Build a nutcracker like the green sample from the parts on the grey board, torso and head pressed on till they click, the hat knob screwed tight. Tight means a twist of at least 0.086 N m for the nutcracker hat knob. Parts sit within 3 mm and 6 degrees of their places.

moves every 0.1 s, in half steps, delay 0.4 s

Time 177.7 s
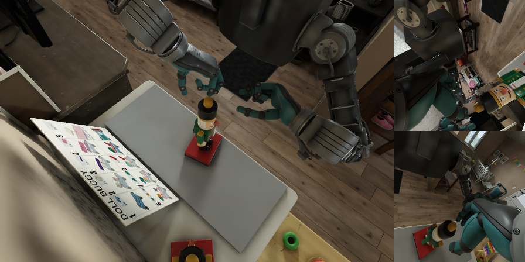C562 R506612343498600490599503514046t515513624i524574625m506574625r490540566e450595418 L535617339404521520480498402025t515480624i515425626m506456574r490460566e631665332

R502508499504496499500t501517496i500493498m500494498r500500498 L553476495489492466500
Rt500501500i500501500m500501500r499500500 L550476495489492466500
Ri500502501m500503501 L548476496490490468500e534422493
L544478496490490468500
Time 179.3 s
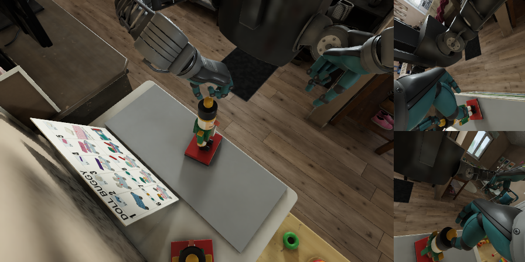C562 R511616343500600501597500524035t515522624i523572626m506571625r490540566e457596411 L572603334463590477497474404025t515480624i515425626m506456574r490460566e663592337

hold
hold
hold
R500514500
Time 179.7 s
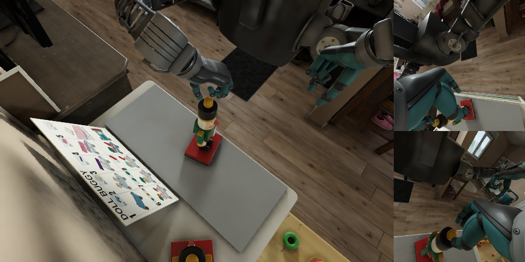C562 R511616343500600501597500524035t515522624i523572626m506571625r490540566e457596411 L572602334471591472498470405025t515480624i515425626m506456574r490460566e662583341

R499526498500502500500
R499530498
R500526500t500501500i500499500m500499500
R500522500t500505499i500497499m500497499r500500499
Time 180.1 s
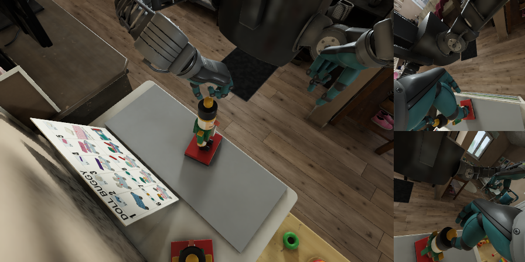C562 R511616343500600501597500524035t515522624i523572626m506571625r490540566e457596411 L572602334470591472498470405025t515480624i515425626m506456574r490460566e662583341

R500516500t500501500i500499500m500499500r500500501
R500510500t500504500i500498500m500498500r500500499
Rt500505500i500497500m500498500r500500497
Rt500499500i501500500m500501500r500500501
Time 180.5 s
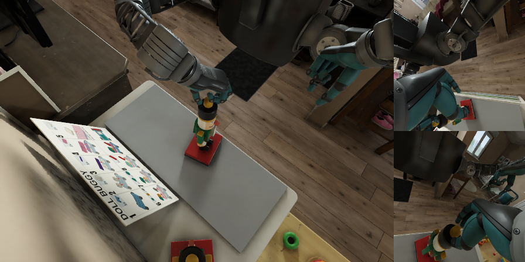C562 R511622343500600501597500523034t515522624i523571626m506571625r490540566e456600411 L572602334470591472498470405025t515480624i515425626m506456574r490460566e662583341

Rt500499500i500499500m501500500r500500502
Rt500498500i500501500
Rm500500501
Rt500504500i500498500m499498500r500500499
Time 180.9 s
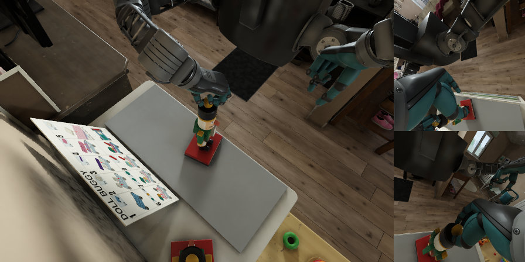C562 R511624343500600501597500523026t515527624i524568625m506568625r490540564e455601412 L572602334470591472498470405025t515480624i515425626m506456574r490460566e662583341

Rt500499500i500500501m499500500r501500500
Rt500503500i500498500m500497499r500500499
Rt500503501i500495500m500495500r500500501
Ri500493499
Rt500499500i500494500m500496500
Ri500499500m500495500
Rt500504499i499498500m500499500r500500499
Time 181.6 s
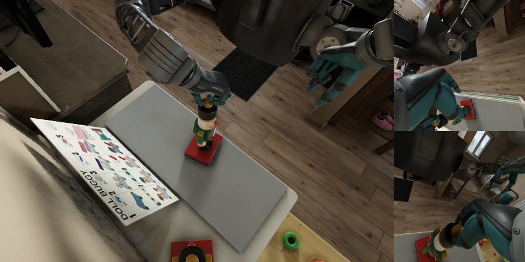C562 R511624343500600501597500523027t515526624i524568626m506568625r490540566e455601412 L572602334470591472498470405025t515480624i515425626m506456574r490460566e662583341

Rt501509499i499496499m500498499r500500498
Rt500508499i499497499r500500497
Rt500506499r500500497
Rr500500497
Ri500496499r500500497
Rr500501498
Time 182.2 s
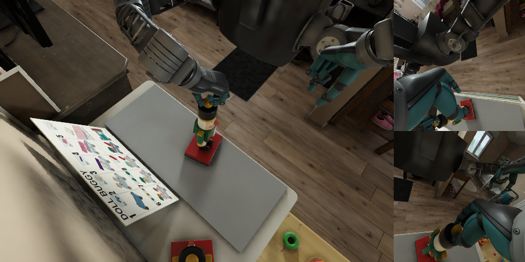C562 R511624343500600501597500523020t515528625i524564626m506563626r490540566e455601412 L572602334470591472498470405025t515480624i515425626m506456574r490460566e662583341

R500500500500504500500
R500500500500522500500e482492520
R499502498500544500500
R497502500500572500500
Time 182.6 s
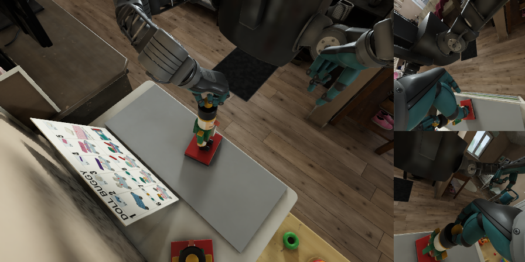C562 R511624343500600501597500523019t515529625i524564626m506563626r490540562e455601412 L572602334470591472498470405025t515480624i515425626m506456574r490460566e662583341

R498502501500594500500e448476568
R498502501497606500500t501506499m500497499r500500499
R498502501497606500500t501507498
R498500501499600498500i499495498r500501498e485434559
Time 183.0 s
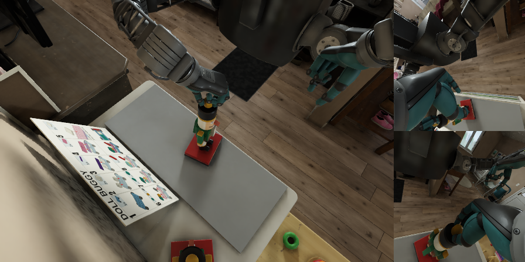C562 R511624343500600501600500507019t515529625i524564626m506563625r490541561e452600415 L572602334470591472498470405025t515480624i515425626m506456574r490460566e662583341

R500500500499596498500t501507498
R501500502500594500500
R501500502500592500500i499496499e533418516
R500500500500594500500
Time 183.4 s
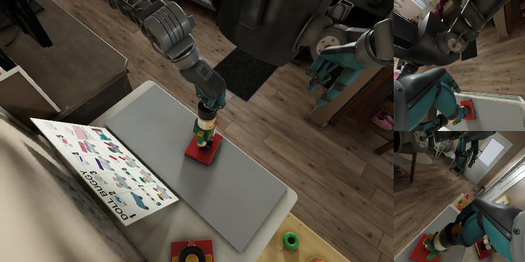C562 R511624343499600501579501438019t515529625i524564626m506563625r490541560e443592430 L572602334470591472498470405025t515480624i515425626m506456574r490460566e662583341

R501500502500598500500e562422488
R502500499498602501500
R502500499498604501500e586438462
R502500499500606500500
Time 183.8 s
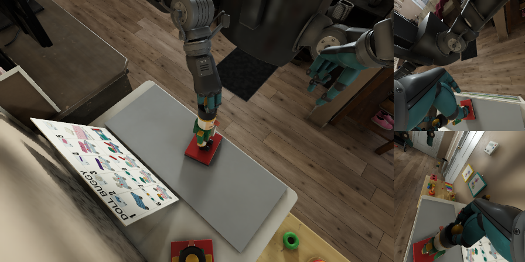C562 R511624344500600501521501402019t515529624i524563625m506563625r490542559e446576436 L572602334470591472498470405025t515480624i515425626m506456574r490460566e662583341

R502500499500608500500e594466446
R502500499500608500500
R502500499500608500500e560526429
R502500499500608500500e531568415
